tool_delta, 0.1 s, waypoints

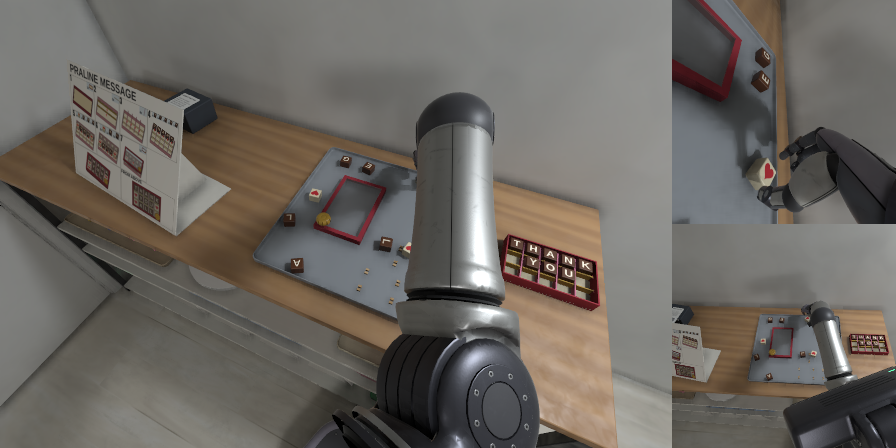R 235 582 633, 21 97 13, -40 -4 92, 26, tips 12 13 105, 12 66 106, 6 36 62, -8 34 56. Base. Head -46 52. Camera 1426, 0 78 62, 100 0 0

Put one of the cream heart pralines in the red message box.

R502498511500500500492t500504500i500493500m500500500r500500499 E502500
